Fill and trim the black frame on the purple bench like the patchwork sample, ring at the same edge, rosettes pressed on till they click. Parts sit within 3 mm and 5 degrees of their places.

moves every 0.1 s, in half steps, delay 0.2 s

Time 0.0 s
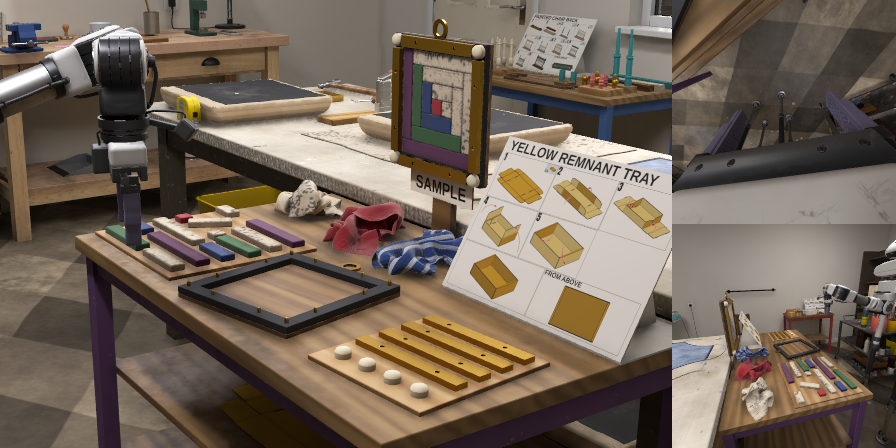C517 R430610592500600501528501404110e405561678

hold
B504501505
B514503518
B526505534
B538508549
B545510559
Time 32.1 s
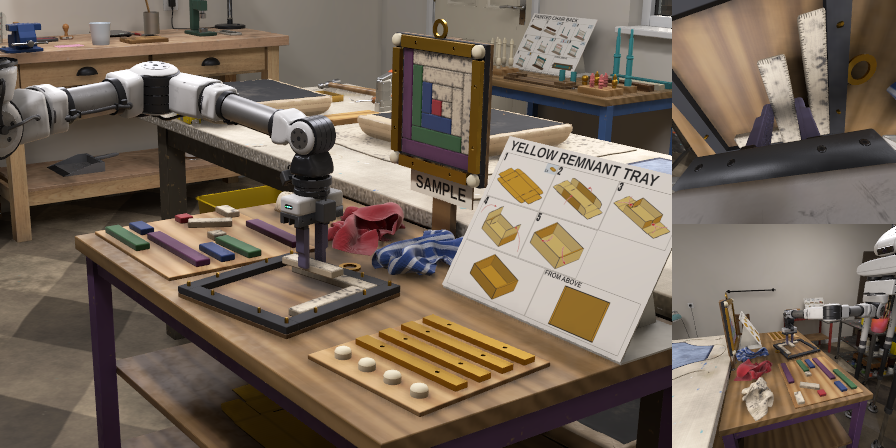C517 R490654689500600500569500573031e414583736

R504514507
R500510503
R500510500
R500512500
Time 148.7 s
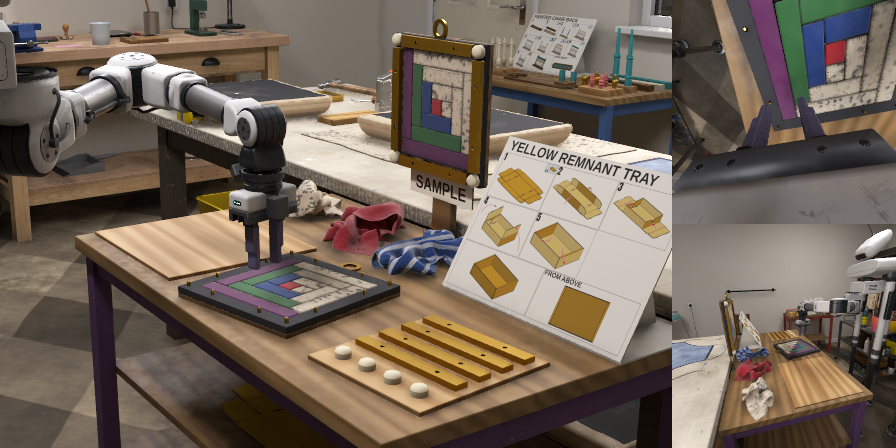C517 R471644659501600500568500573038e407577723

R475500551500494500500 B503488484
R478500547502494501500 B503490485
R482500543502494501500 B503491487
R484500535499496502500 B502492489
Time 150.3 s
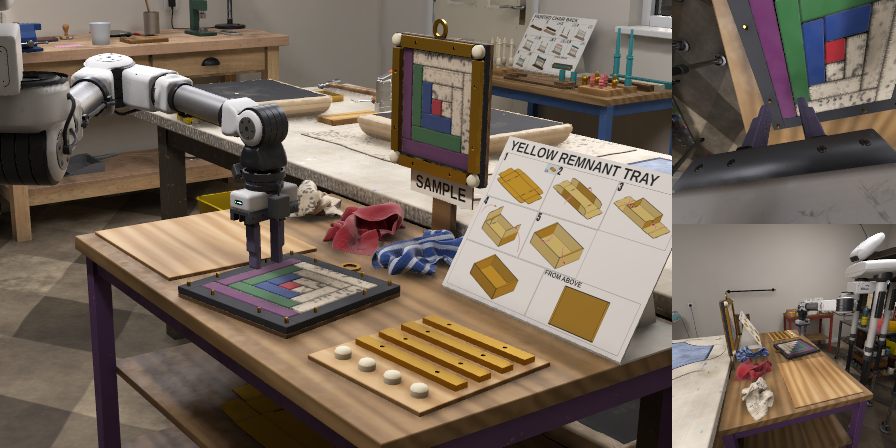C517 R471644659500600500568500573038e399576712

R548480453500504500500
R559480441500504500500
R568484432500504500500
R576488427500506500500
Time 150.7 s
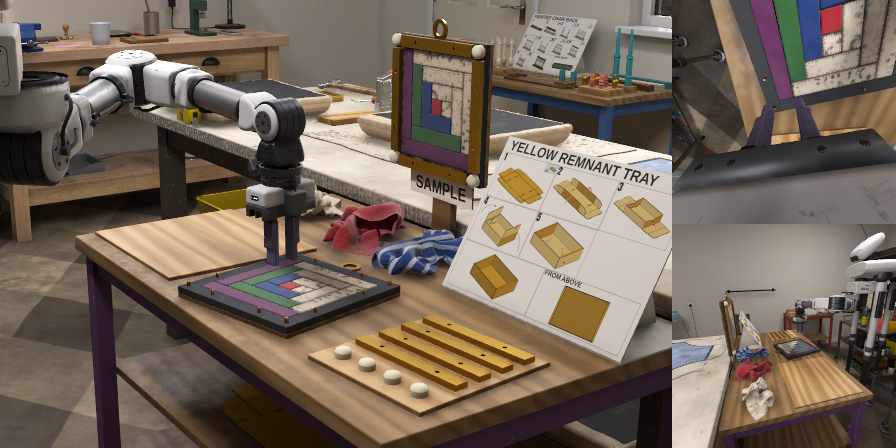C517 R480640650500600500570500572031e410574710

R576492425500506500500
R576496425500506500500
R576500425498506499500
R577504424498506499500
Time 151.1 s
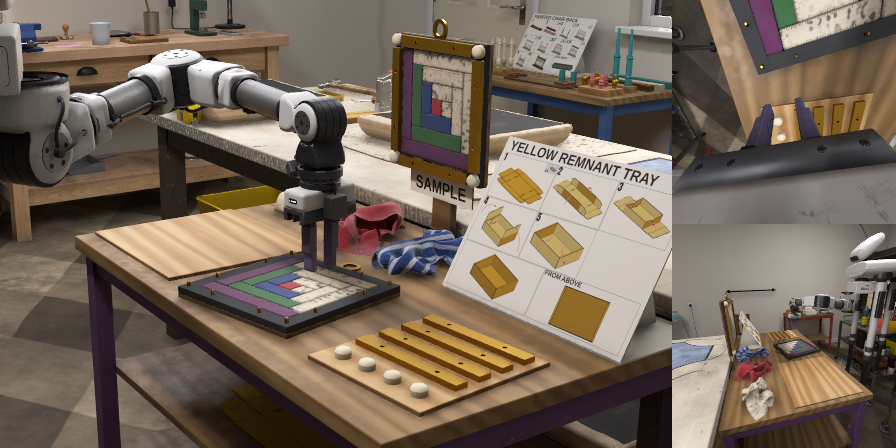C517 R494637636500600500572500569031e432573700

R576508425501506498500
R574514426501506498500
R569520430500506500500
R563524438
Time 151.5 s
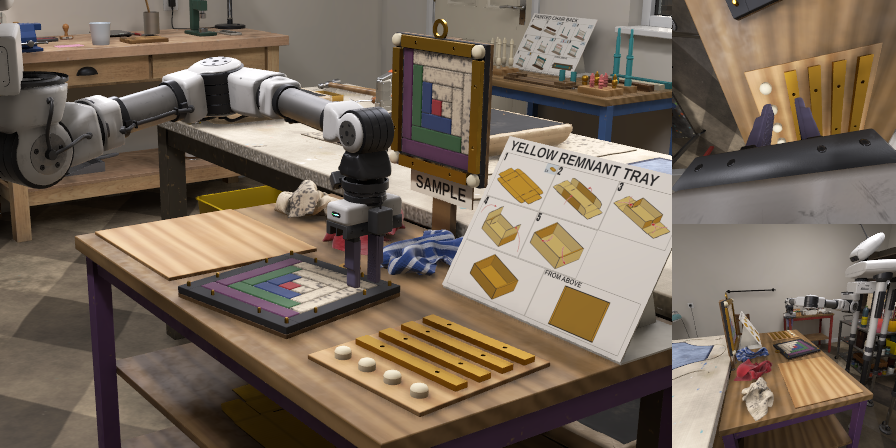C517 R511638620500600500575500566031e451574686

R551526452
R537528465499502497500
R525524479
R513516489
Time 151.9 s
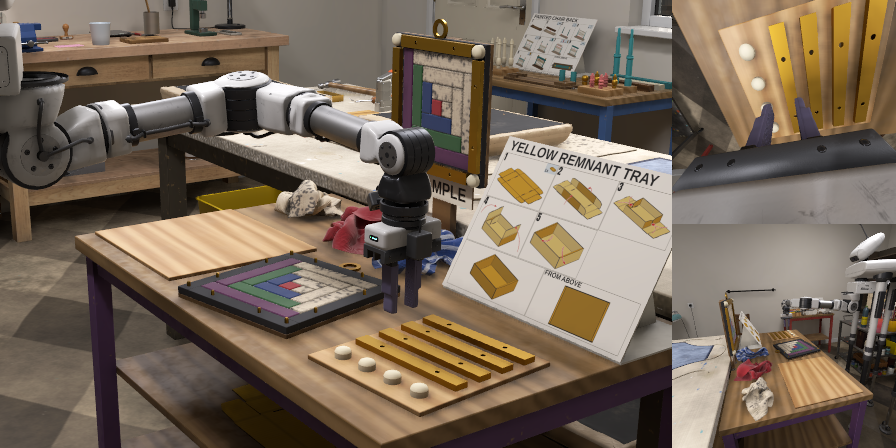C517 R526643605499600500577500564031e463578671

R505508496
hold
hold
hold
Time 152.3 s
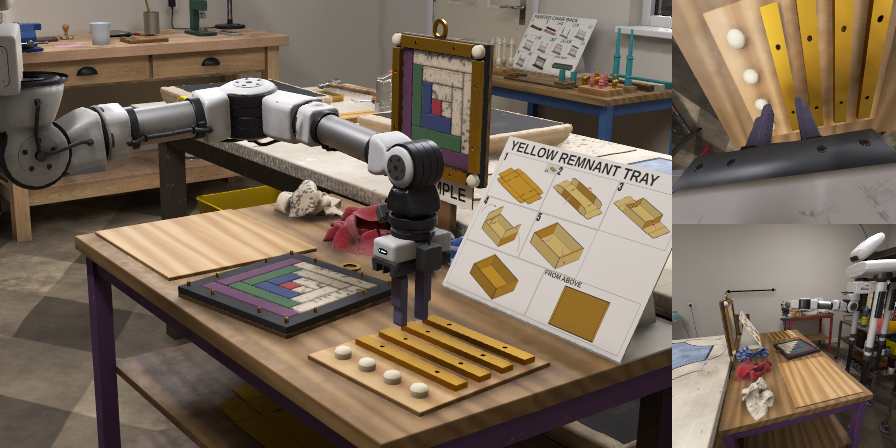C517 R529646603500600500577500563031e466580667

hold
R500506504
R501512507
R500526509502500501500
R499538511
R499548511
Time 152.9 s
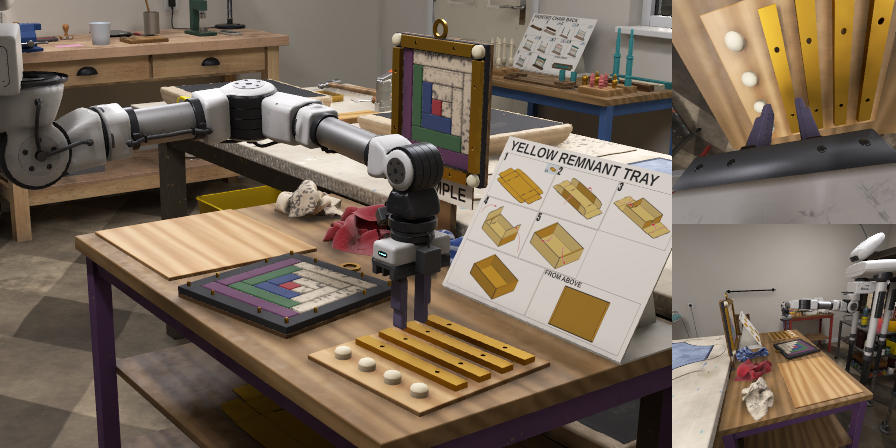C517 R529648604500600500577500563031e465581668

R500554509
R500548504
R500534500
R500522500
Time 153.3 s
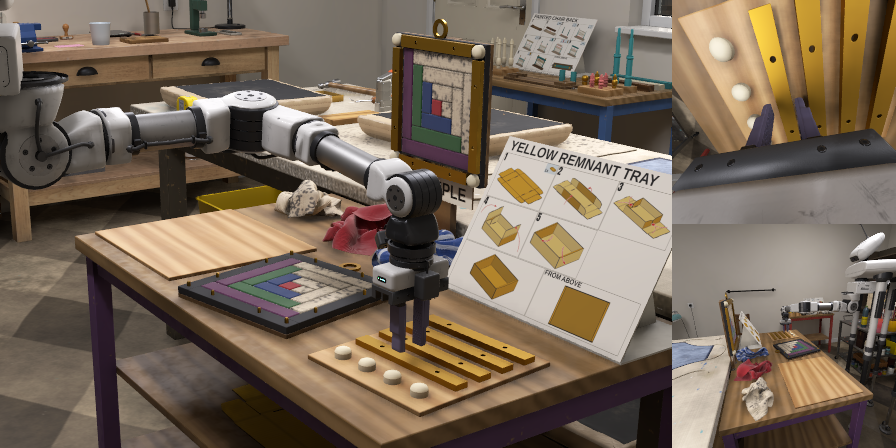C517 R528659606500600501577500563031e465585668

R500514500
hold
R500502500
R502500501501500498469
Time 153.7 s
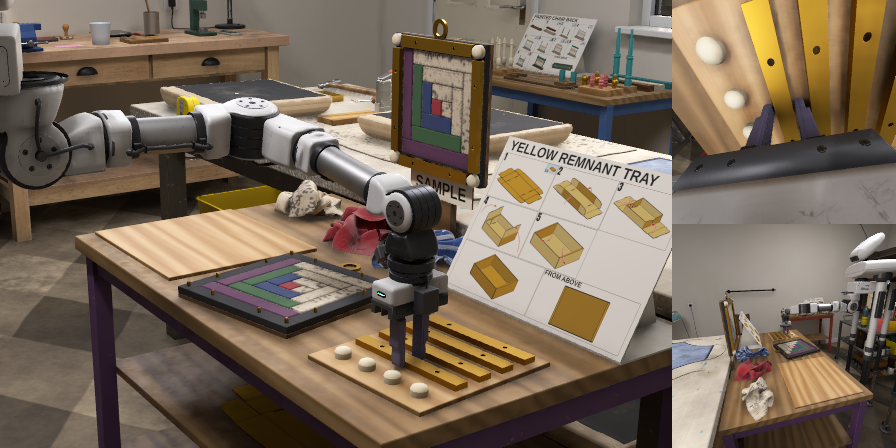C517 R528663606500600501577500563031e465588668

hold
hold
hold
hold
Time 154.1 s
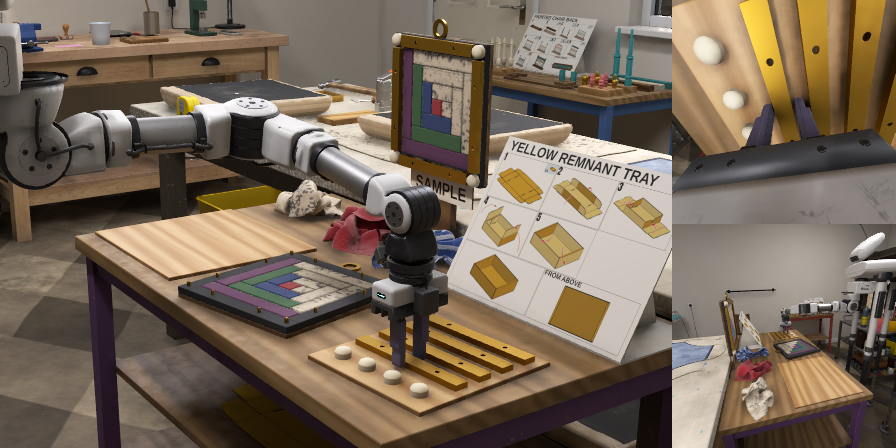C517 R529663606501600501577499563031e465588668

hold
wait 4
R500492500
R497484501
R494470506
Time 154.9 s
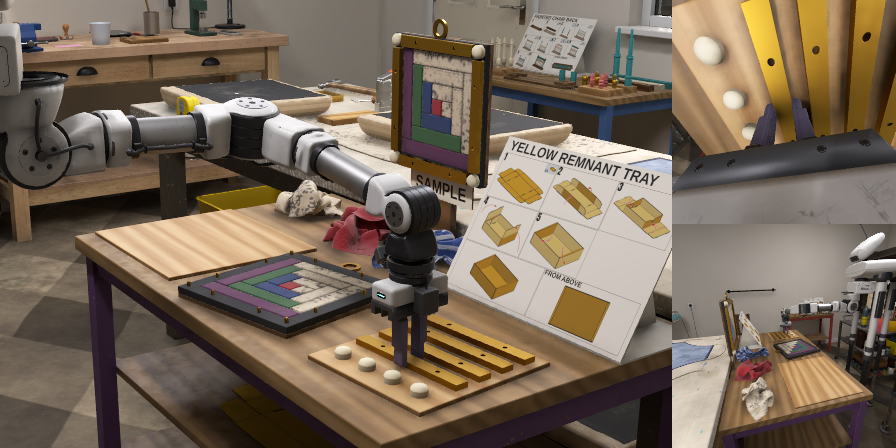C517 R529663606501600501577499563023e465588668

R489458512
R471454525499498502500e476478537
R452458542e461478556
R437466557500496500500e447478569
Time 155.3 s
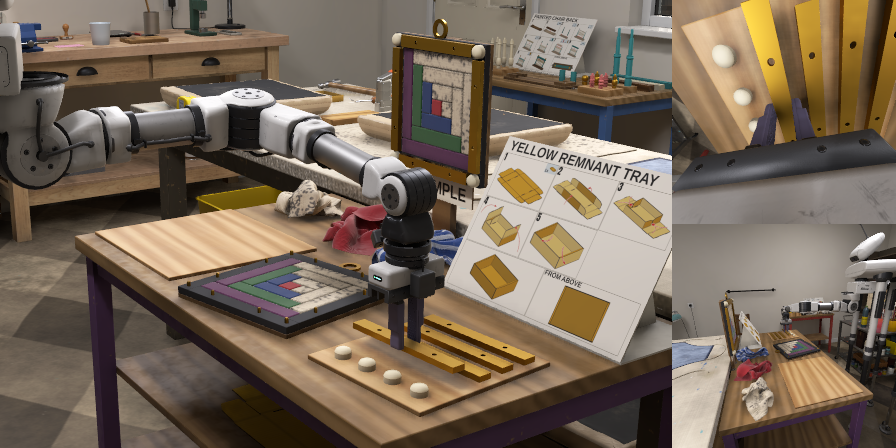C517 R526656608501600501577499563023e464585670

R428474566500496500500e438480573
R424482570499496502500
R424488570499494502500
R424494570499494502500
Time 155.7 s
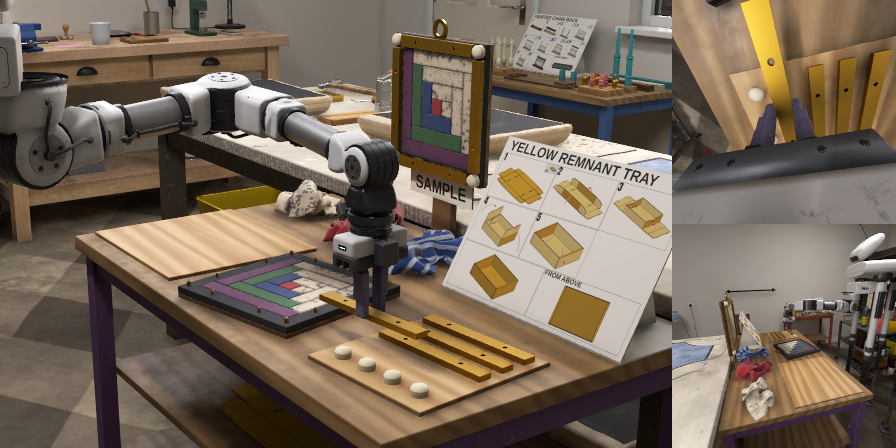C517 R514650619501600501576499565023e453580684

R424496570500494500500
R423502572500494500500
R423506572499494502500
R424508570
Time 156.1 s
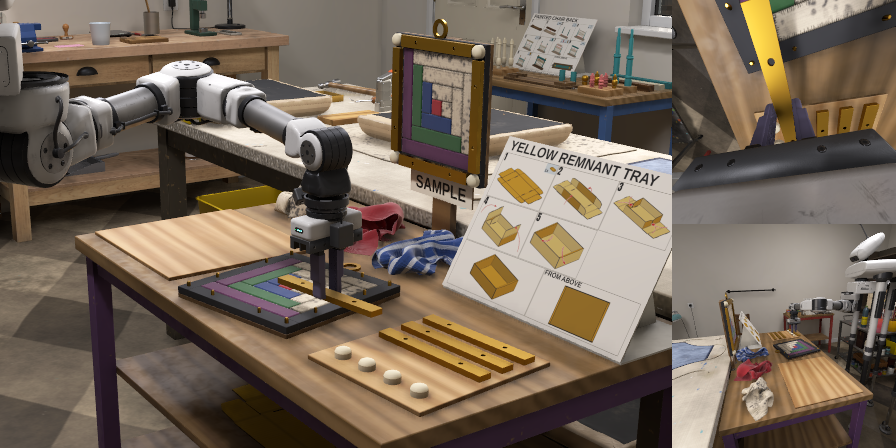C517 R495648636501600500572499569023e435577699

R426512569502496501500
R431516565500496500500
R437520557500496500500
R450520546
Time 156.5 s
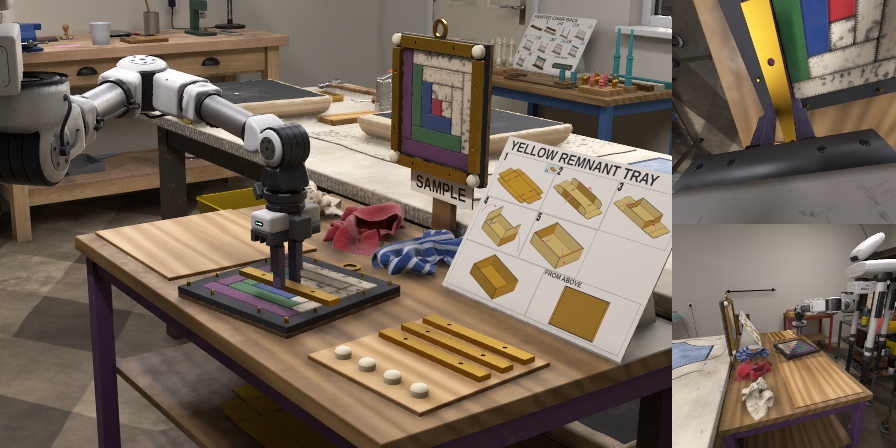C517 R478650652500600500570500572023e414576709

R463520535e447514510
R477518522e468512505
R487514511e486508501
R495506504
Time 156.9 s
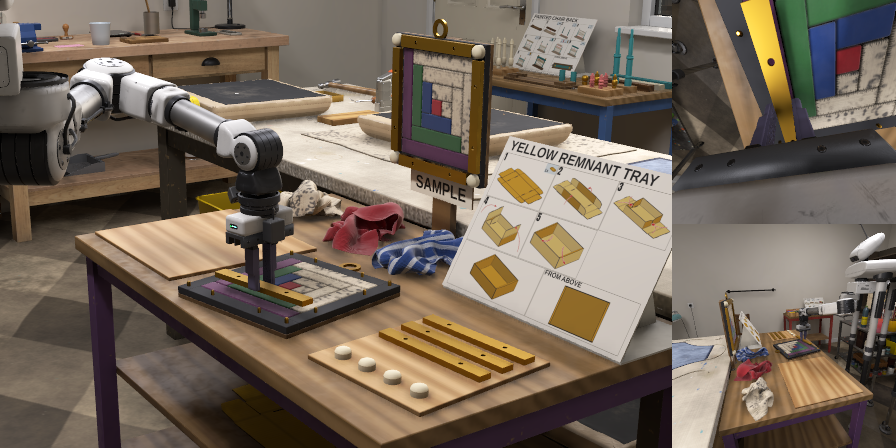C517 R469654660500600500569500572023e397578712

hold
hold
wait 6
R493500501
R487500500500498500500
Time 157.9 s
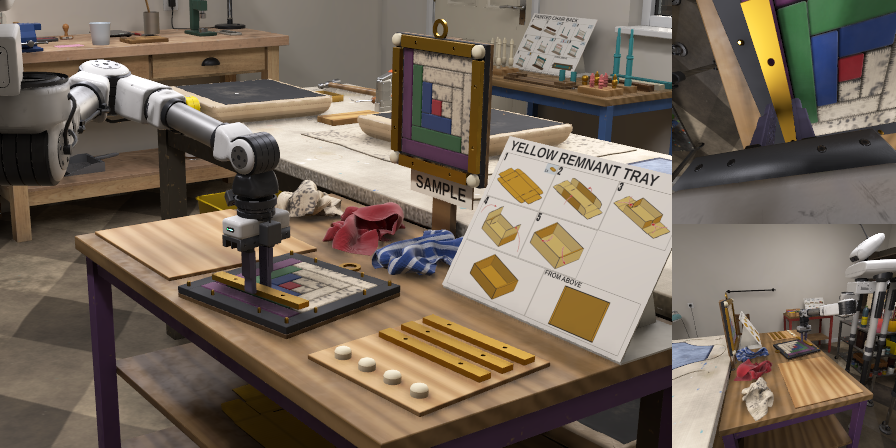C517 R467656662500600500569500572023e395579713

R483500498
R483500498
R481502497
R480502499
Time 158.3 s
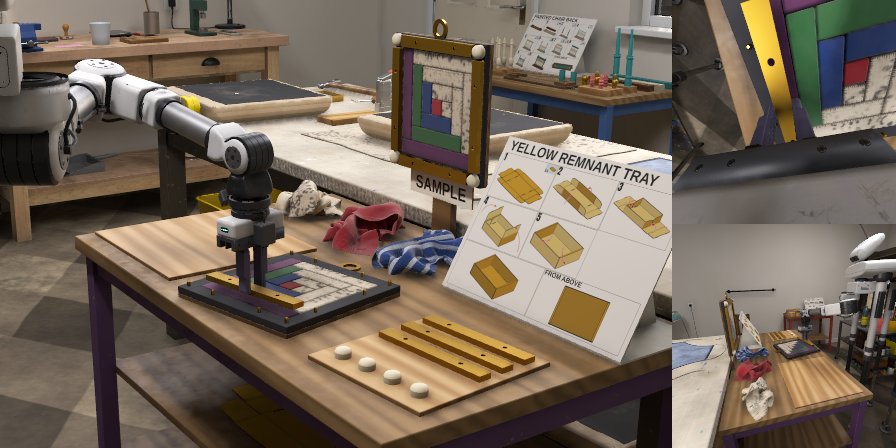C517 R465656661500600500568500573023e393579713

R480500499
R483500498
R483502498
R485502499502500501500
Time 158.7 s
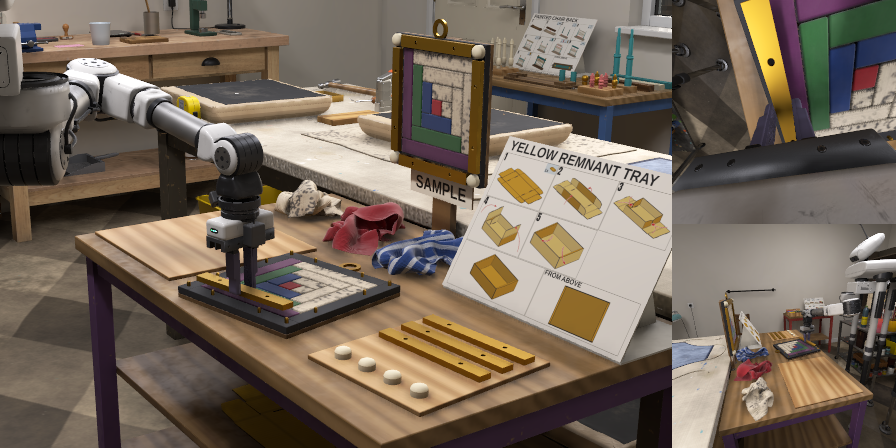C517 R460656661500600500568500573023e390578713

R489504499
R494506499
R497508501
R500508500
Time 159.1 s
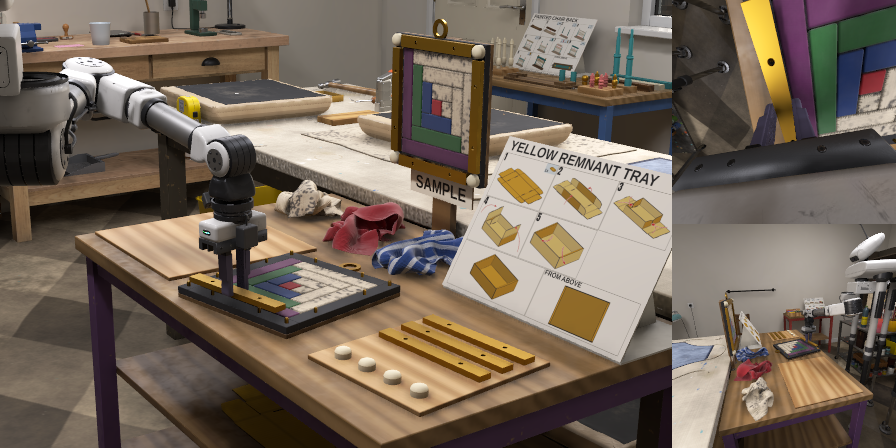C517 R457657661500600501568499573023e388578713

R500506500
R500506500
R500508500
R500508500
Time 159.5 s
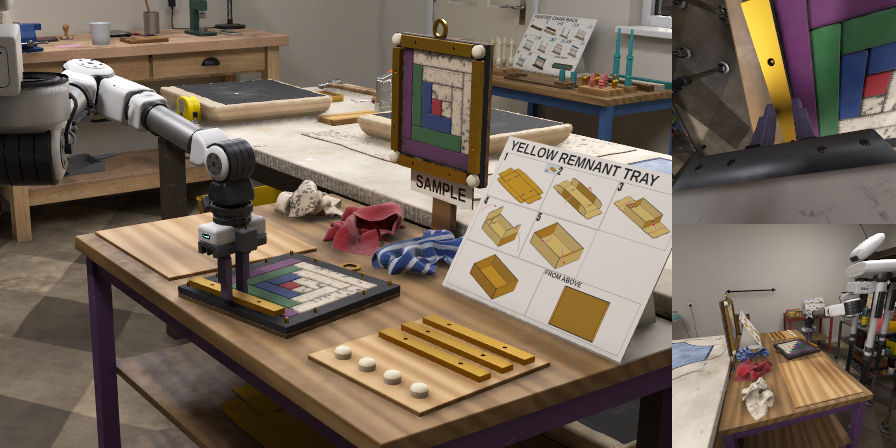C517 R457659661500600501568499573023e388579713

R500508500
R500506500
R500504500
hold
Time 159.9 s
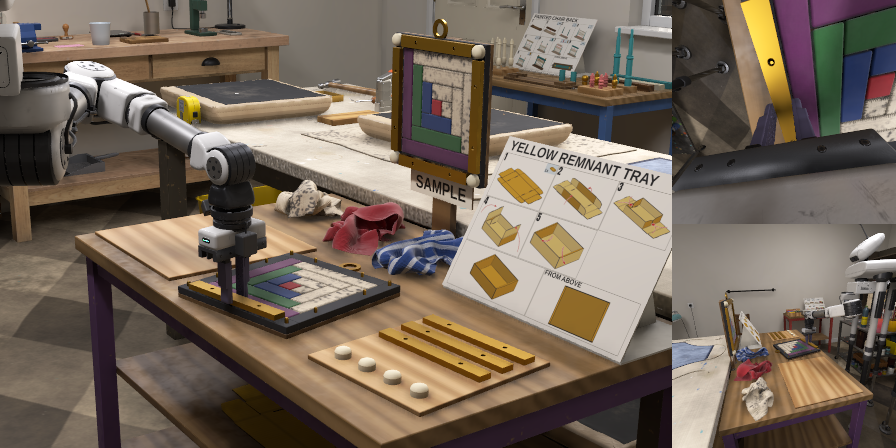C517 R457660661500600501568499573023e388579713

hold
R500500500500500500510
R500500500500500500507
hold
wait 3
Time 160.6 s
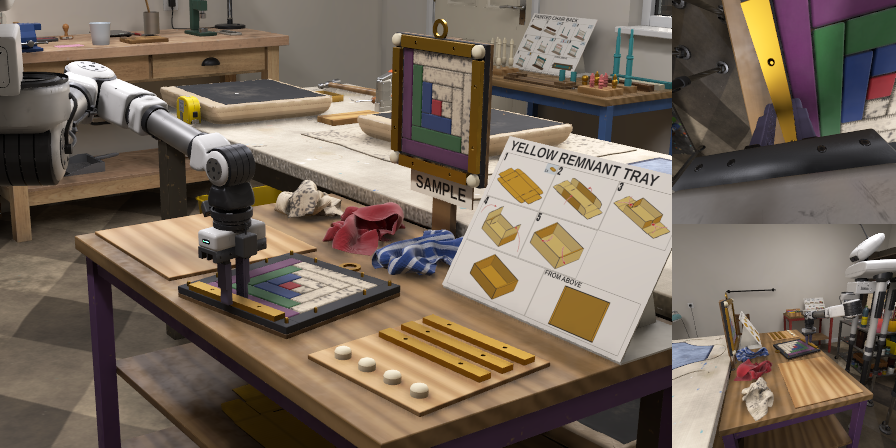C517 R457661661500600501568499573031e388580713

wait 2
R500494500
R503484499
R509472496
R519462490
R537460477
